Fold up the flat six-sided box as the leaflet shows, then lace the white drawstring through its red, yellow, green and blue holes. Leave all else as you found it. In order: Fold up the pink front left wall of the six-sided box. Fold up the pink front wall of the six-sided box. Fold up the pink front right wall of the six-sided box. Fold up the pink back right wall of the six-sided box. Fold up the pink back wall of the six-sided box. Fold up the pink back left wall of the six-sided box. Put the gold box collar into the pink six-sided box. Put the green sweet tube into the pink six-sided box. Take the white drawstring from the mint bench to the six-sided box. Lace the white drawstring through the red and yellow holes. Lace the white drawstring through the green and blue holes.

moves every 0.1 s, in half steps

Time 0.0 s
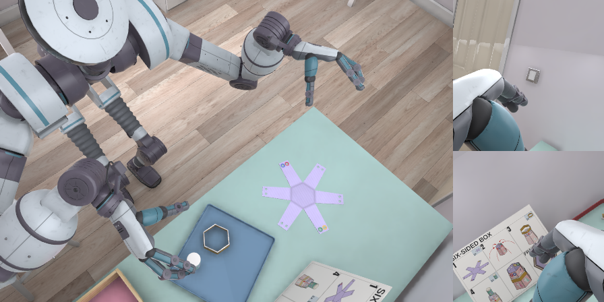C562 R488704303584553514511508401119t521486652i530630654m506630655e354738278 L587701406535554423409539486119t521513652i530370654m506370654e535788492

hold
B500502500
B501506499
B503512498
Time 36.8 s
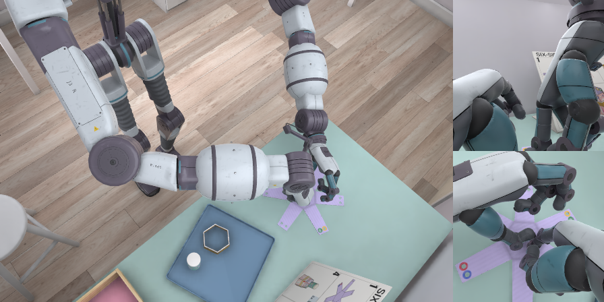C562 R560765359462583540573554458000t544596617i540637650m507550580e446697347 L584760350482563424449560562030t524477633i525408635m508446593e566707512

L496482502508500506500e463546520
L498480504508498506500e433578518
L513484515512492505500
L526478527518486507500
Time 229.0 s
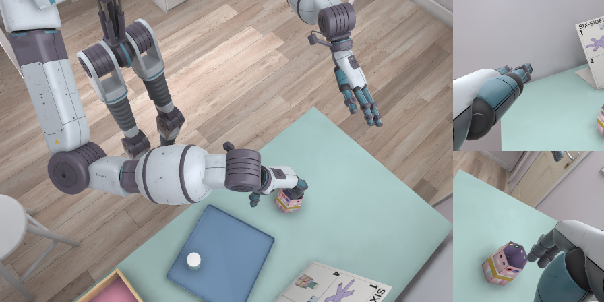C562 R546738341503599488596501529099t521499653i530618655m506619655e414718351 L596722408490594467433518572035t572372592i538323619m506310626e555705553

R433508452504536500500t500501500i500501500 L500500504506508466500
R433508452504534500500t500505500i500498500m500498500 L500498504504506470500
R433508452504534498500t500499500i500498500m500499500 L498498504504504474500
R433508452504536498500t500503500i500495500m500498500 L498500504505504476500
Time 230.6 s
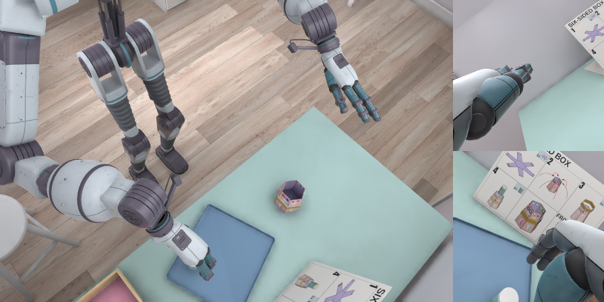C562 R491744302501600500575500434089t521504654i530613655m506613655e369726359 L598721410519594471447534577035t572372592i538323619m506310626e553705556

R494500494
hold
hold
hold
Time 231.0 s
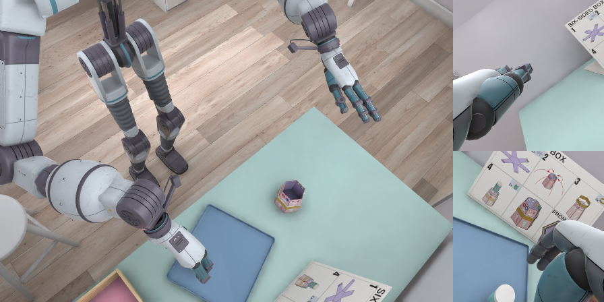C562 R490744301500600500573500432089t521504654i530613655m506613655e369726359 L598721410519594472446534577035t572372592i538323619m506310626e553705556

Rt500497500i499503500m500492498
Rt500492500i496509500m500468487
Rt500488499i493512499m501451465
Rt500489499i493511498m502454451
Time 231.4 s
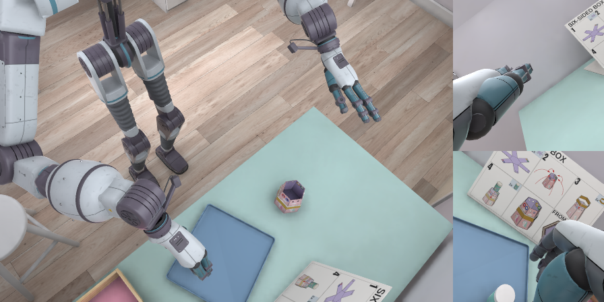C562 R489744301500600500573500432085t521496654i526622655m507580640e369726359 L598721410519594472446534577035t572372592i538323619m506310626e553705556

Rt500490498i496507498m501474454
Rm500491476
Rm501497491
Rm501500496
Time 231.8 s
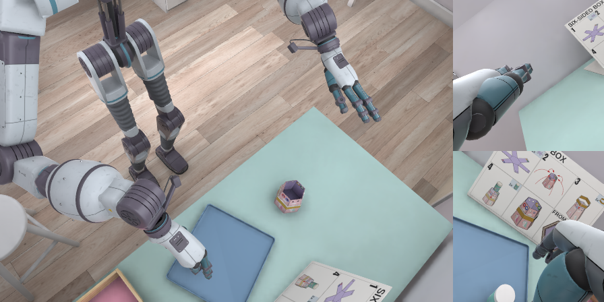C562 R490744301500600500573500432085t521486652i522629653m508554596e369726359 L598721410519594472446534577035t572372592i538323619m506310626e553705556

hold
hold
hold
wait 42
R504526502500506500500t500506502i499495502
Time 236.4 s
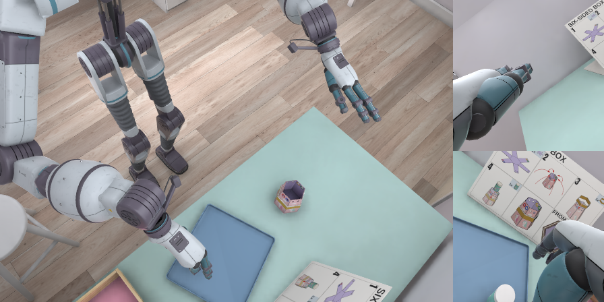C562 R490744301500600500573500431085t521486652i522629653m509555593e369726359 L598721410519594472446534577035t572372592i538323619m506310626e553705556

R506552504500514500500t500510502i499489502
R506564506500516500500t500512501i500486501
R506554504498514500500t500512500i500487500
R502534502498510500500t500510500i500490500
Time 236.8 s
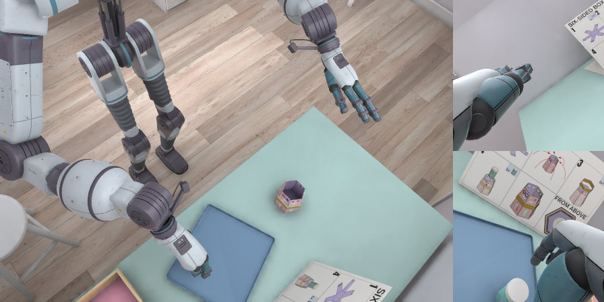C562 R491756302500600500565500424062t521501653i521613654m509555593e371731364 L598721410519594472446534577035t572372592i538323619m506310626e553705556

R500514502t500510500i500490500
Rt500510500i500490495
Rt500509496i501489489
R500500500t501510489i501495492
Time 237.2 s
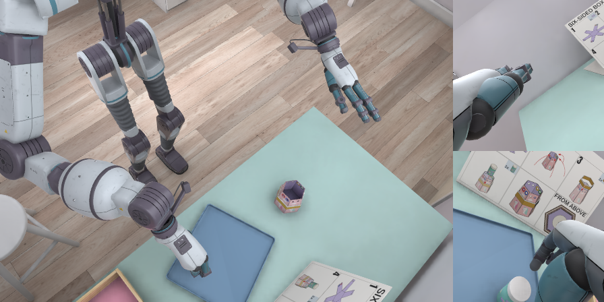C562 R491757302500600500564500423043t521513651i522598647m509555593e371731365 L598721410519594472446534577035t572372592i538323619m506310626e553705556

Rt502509486i501497492
Rt502505496i500500501
Rt500504503i502492495m500500497
R500506500t500501498i501498495m499500500
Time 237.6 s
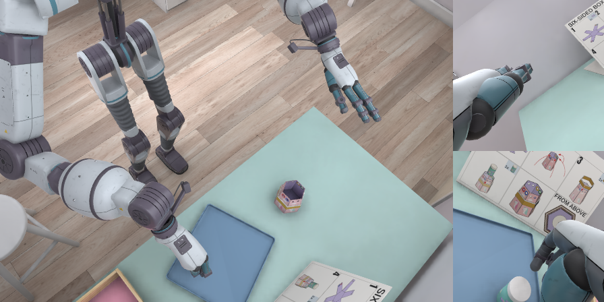C562 R491757302500600500564500423032t523521646i524593642m509555591e371731365 L598721410519594472446534577035t572372592i538323619m506310626e553705556

R500518498t500500495i500500496m500500501
R500530498
R500532498t500499497
R500528500t500501496i501497495
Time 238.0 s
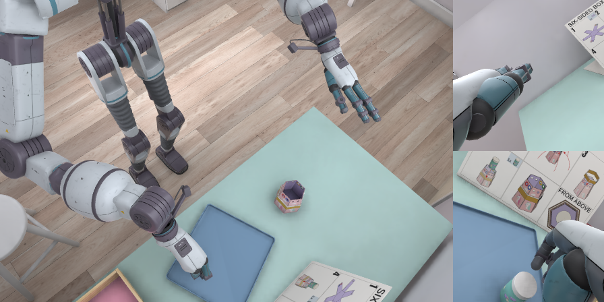C562 R491763301500600500564500423034t523521639i523595640m509555593e371732367 L598721410519594472446534577035t572372592i538323619m506310626e553705556

Rt501504494i501495495
Rt501504495
R498500500500500502500t501504497i501496499
Ri501495500
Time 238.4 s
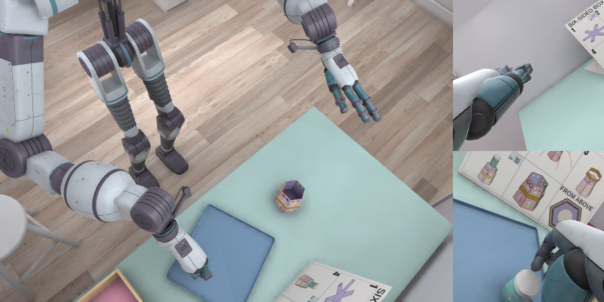C562 R491764301499600500564500424026t524526633i525589635m509555593e371733367 L598721410519594472446534577035t572372592i538323619m506310626e553705556

Rt500502500i501495500
Rt500502500i501495500
Rt500505500i500495500
Ri500495500
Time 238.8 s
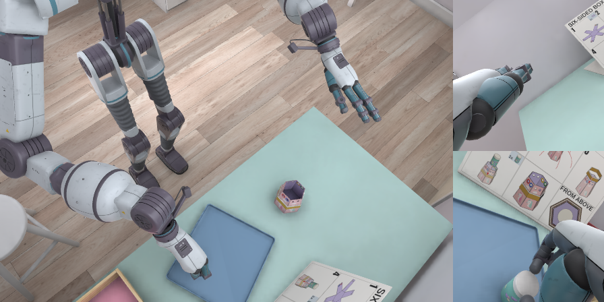C562 R491764301499600500564500423020t524529633i526583635m509555593e371733367 L598721410519594472446534577035t572372592i538323619m506310626e553705556

Rt500504500i500495500
Rt500500499i500499499
Rt500502499i501497499m500500497
Rm500499496
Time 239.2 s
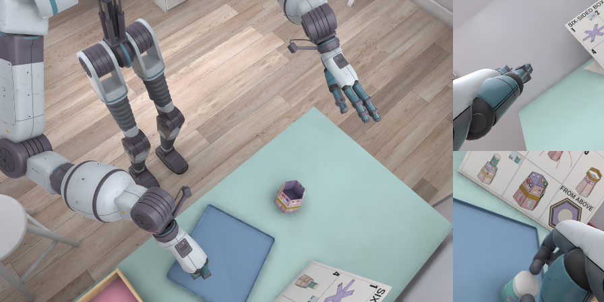C562 R491764301499600500564500423018t524530633i526582635m509555591e371733367 L598721410519594472446534577035t572372592i538323619m506310626e553705556

Rt500504499i501496499
Rm500500496
Rm500500496
Rt500502499m500500496
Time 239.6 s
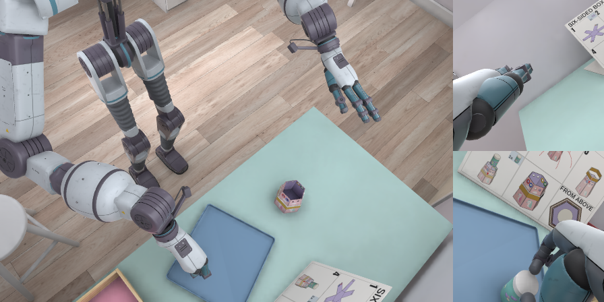C562 R491764301499600500564500424017t524531633i526583636m509554586e371733367 L598721410519594472446534577035t572372592i538323619m506310626e553705556

R502498500t500501499i500497499m500500499
R502488504500498498500t500500499i500499500m500500502
R502482506t500499500i500501500
R500486502m500500502
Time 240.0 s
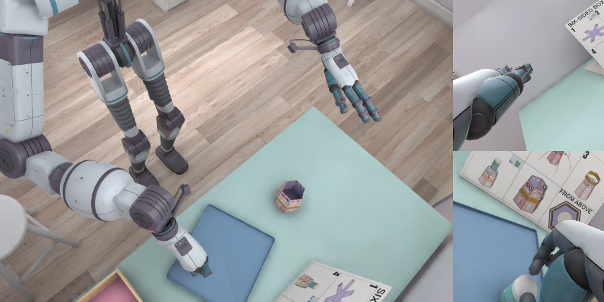C562 R491761302500600500565500424017t525531633i526583636m509554587e370732367 L598721410519594472446534577035t572372592i538323619m506310626e553705556

Rt500497501i500505500m500500502
R500500500t500498500m500500503
Rt499500500i499503500m500500504
Ri499501501
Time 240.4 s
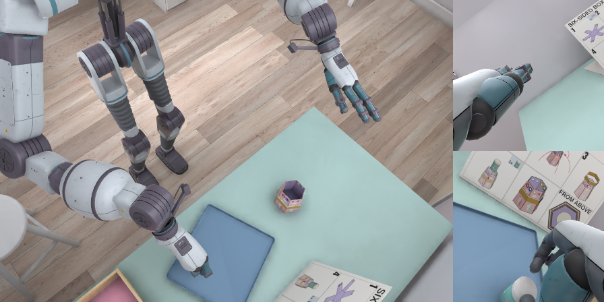C562 R491761302500600500565500424021t524529633i525587636m509554591e370732367 L598721410519594472446534577035t572372592i538323619m506310626e553705556

Rt500496507i498507509
Rt501482517i497522517
Rt502467519i497535516m500500501
Rt500466512i498532507
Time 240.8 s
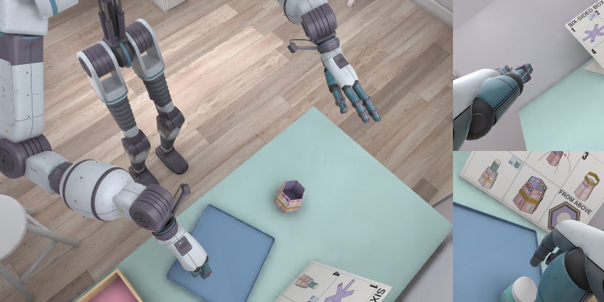C562 R491761302500600500565500424061t525505653i521619655m509554592e371732367 L598721410519594472446534577035t572372592i538323619m506310626e553705556

Rt498476502i500515500
Rt496489498i500506498
Rt497494498
Rt498497499
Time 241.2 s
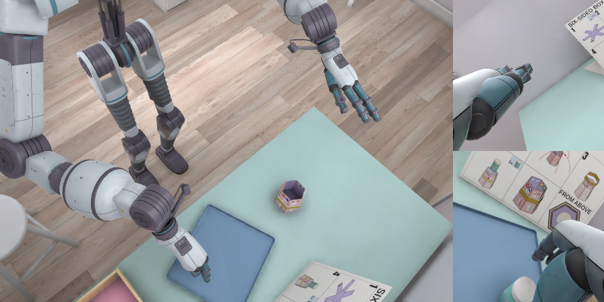C562 R491761302500600500565500424083t522487652i521625654m509554593e371732367 L598721410519594472446534577035t572372592i538323619m506310626e553705556

hold
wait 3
R500500500500502500500t500509502i500496501
Rt500512502i500493501
Rt500514501i500491500
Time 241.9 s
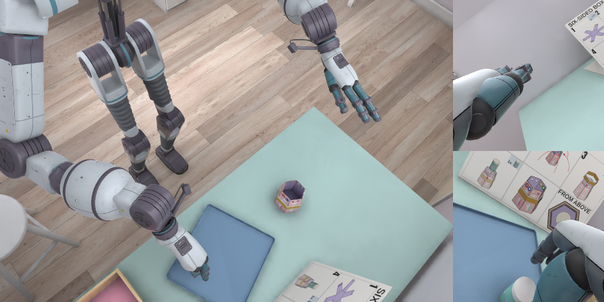C562 R491761302500600500564500423069t522496654i522617656m509554593e371732367 L598721410519594472446534577035t572372592i538323619m506310626e553705556

Rt500512500i500493499
Rt500510500i500496498
Rt500510500i500496499
Rt500510500i500493500
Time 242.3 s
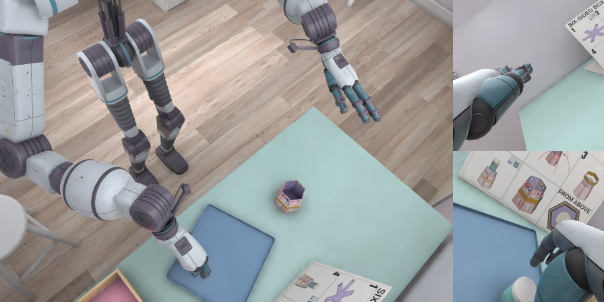C562 R491761302500600500564500423053t522509654i522610655m509554593e371732367 L598721410519594472446534577035t572372592i538323619m506310626e553705556

Rt500510500i500491500
Rt500510500i500489500
Rt500502500i500490500
Rt500506500m500500499
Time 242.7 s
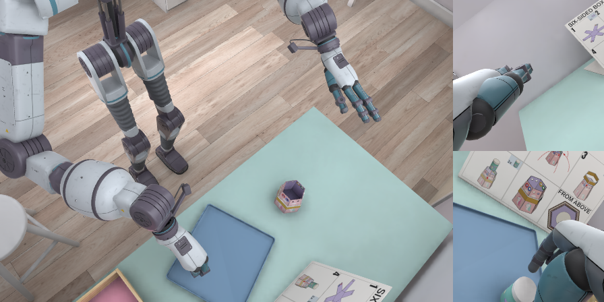C562 R491761302500600500564500424038t522518654i522597655m509554593e371732367 L598721410519594472446534577035t572372592i538323619m506310626e553705556

Rt500498500i499500500m500501500
Rt500502500i500499500
R498500502t500504500i500495500m500500501
R496500506t500504500
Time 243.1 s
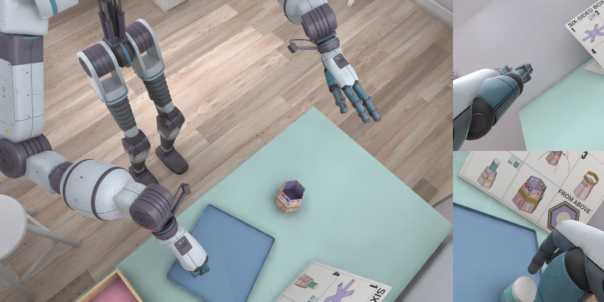C562 R491761302500600500564500424033t521521654i522594655m509554593e371732367 L598721410519594472446534577035t572372592i538323619m506310626e553705556

R496500508t500505500i501495500
Rt500503499i501496499
Rt500510498i501490498m500500497
Rt499500500i500499500m499500500
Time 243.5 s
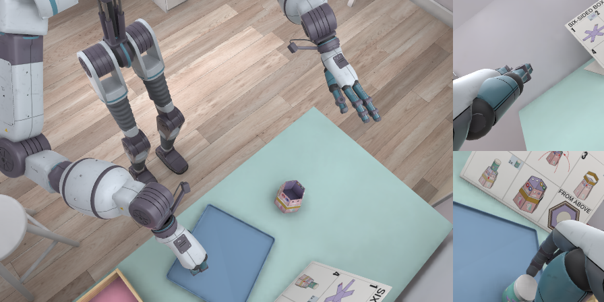C562 R490761303500600500564500423022t522528652i523586654m509554592e370733368 L598721410519594472446534577035t572372592i538323619m506310626e553705556

Rt500500501i499500500
Ri499505501m500500501
Ri499502500
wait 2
Rt500505499i500497500
Rt500507499i501496500
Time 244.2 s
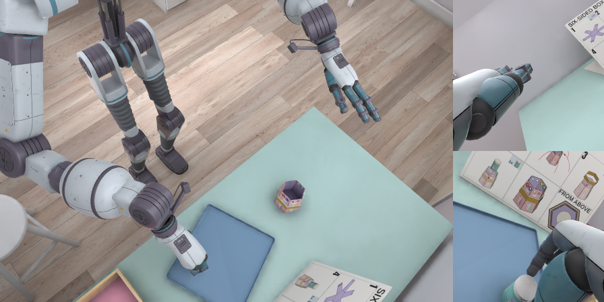C562 R490761303500600500564500424025t521527654i522589654m509554593e370733367 L598721410519594472446534577035t572372592i538323619m506310626e553705556

Rt500506500
Ri501496500
Rt500500499i500498500
Rt500504499i500495499m500500497
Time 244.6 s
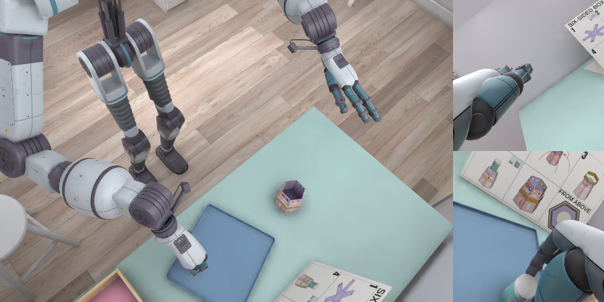C562 R490761303500600500564500424020t521531653i523587655m509554593e370733367 L598721410519594472446534577035t572372592i538323619m506310626e553705556

R500496500t500505499i500494499m500499496
R500470500t501507499m500500496
R500438500i501494499m500500496
R502412500t501507499m500500496
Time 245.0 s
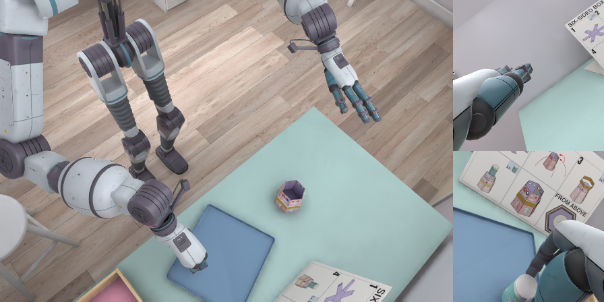C562 R490755303500600500564500424018t522532653i522586655m509554588e370731366 L598721410519594472446534577035t572372592i538323619m506310626e553705556

R506404504500500502500i501493499m500500496
R521404515m500500496
R542416526
R563446540m500500496
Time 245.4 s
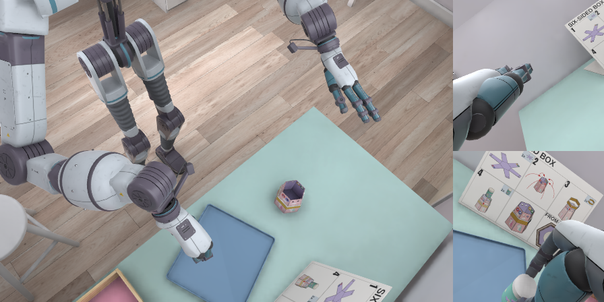C562 R495735306500600500564500424018t522532653i523585655m509554583e378728359 L598721410520594472446534577035t572372592i538323619m506310626e553705556

R579474553
R586492559
R588498559m500502498
R586500559
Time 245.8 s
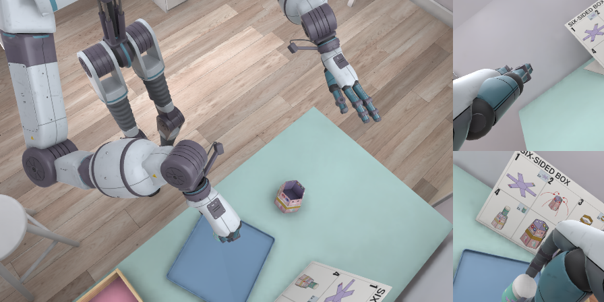C562 R512732318499600500564500424018t522532653i523585655m509555580e395730360 L598721410520594472446534577035t572372592i538323619m506310626e553705556

R586502559
R586502557
R586502557e575498518
R586502559e573496518
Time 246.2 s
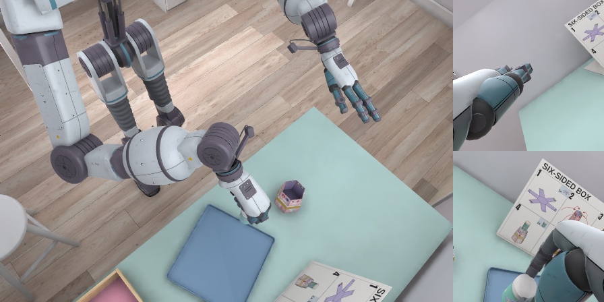C562 R531733330499600500564501424019t522532653i523585655m509556579e412731364 L598721410520594472446534577035t572372592i538323619m506310626e553705556

R586502559
R586504559e573494522
R586500557e564472492
R586500559e554450463
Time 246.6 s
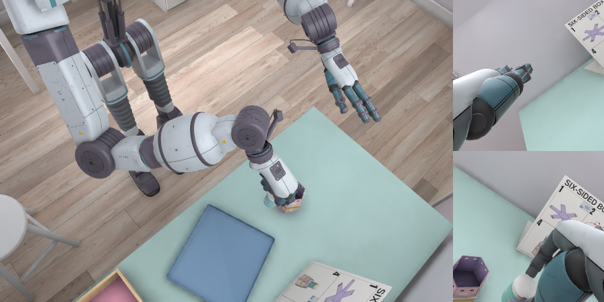C562 R549733343499600500564501424019t522532653i523585655m509556579e428728367 L598721410520594472446534577035t572372592i538323619m506310626e553705556

R581502555e554442457 L500500500
R569504546e551460481
R554502535e542482505
R529500522
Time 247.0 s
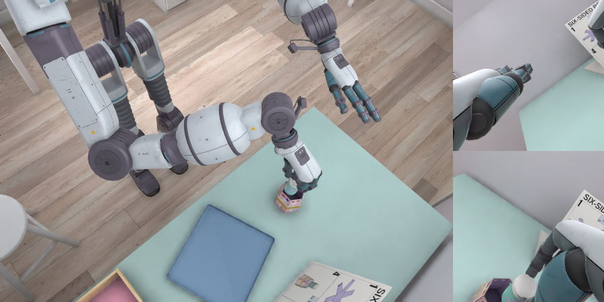C562 R564734353499600500564501424019t522532653i523585655m509556579e439719362 L598721410520594472446534577035t572372592i538323619m506310626e553705556

R508498508
hold
hold
hold
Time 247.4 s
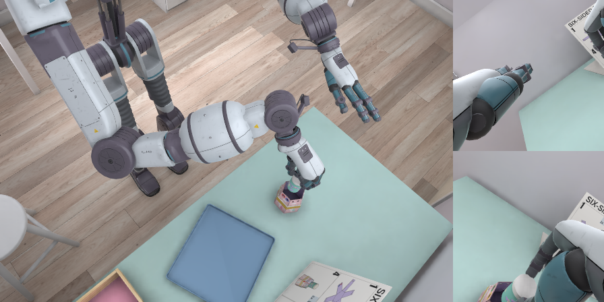C562 R565733354499600500565500424019t522532653i523585655m509556579e440719363 L598721410520594472447534577035t572372592i538323619m506310626e553705556

hold
R502518500
R504536496500502498500
R502548496
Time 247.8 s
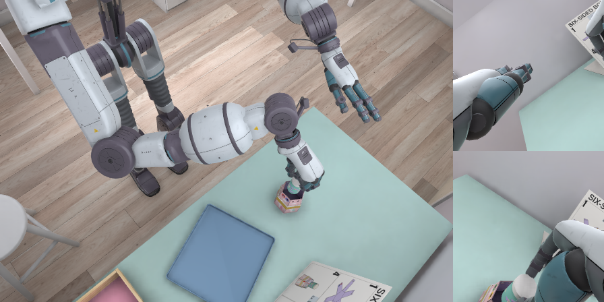C562 R566737354500600500564500423019t522532653i523585655m509556579e439720364 L598721410519594472446534577035t572372592i538323619m506310626e553705556

R502546498
R500544500500500500500
R500540502
R500526502
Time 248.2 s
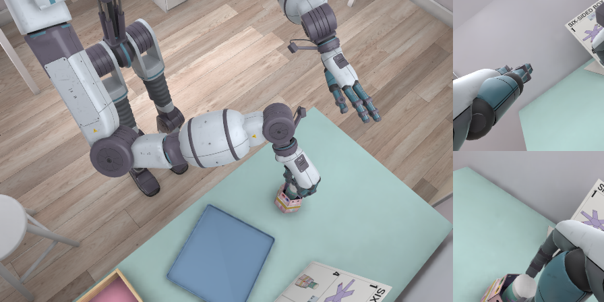C562 R566747354500600500564500423019t522532653i523585655m509556579e437723366 L598721410519594472446534577035t572372592i538323619m506310626e553705556

hold
hold
hold
hold
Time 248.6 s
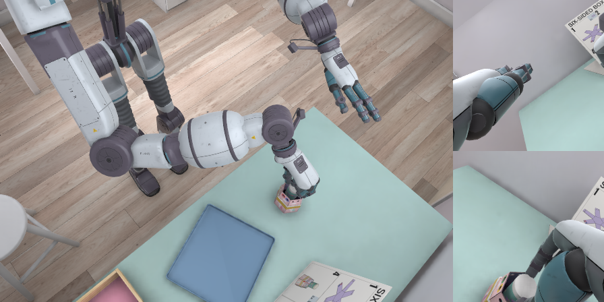C562 R566748354500600500564500423019t522532653i523585655m509556579e437723367 L598721410519594472446534577035t572372592i538323619m506310626e553705556

R500504500
R500508500
R498510500
R500510500e498498496
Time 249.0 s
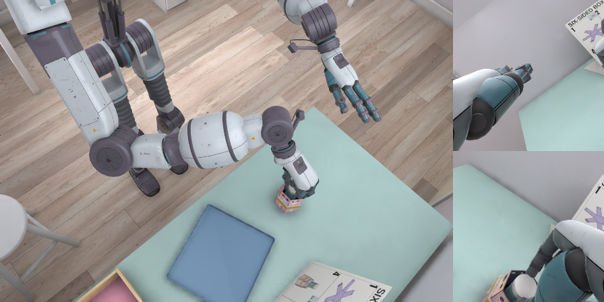C562 R566749354500600500564500423019t522532653i523585655m509556579e437724367 L598721410519594472446534577035t572372592i538323619m506310626e553705556

R500510500
R500500500
hold
hold
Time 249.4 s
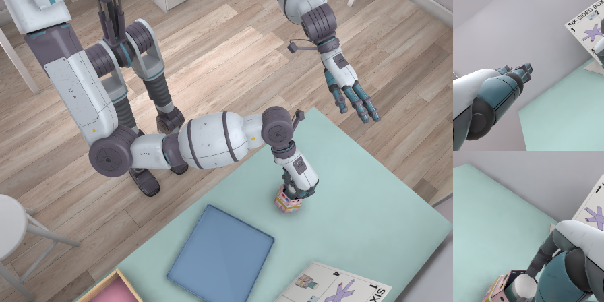C562 R566750354500600500564500423019t522532653i523585655m509556579e436723366 L598721410519594472446534577035t572372592i538323619m506310626e553705556

hold
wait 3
R500504498
R500508498
R500500500
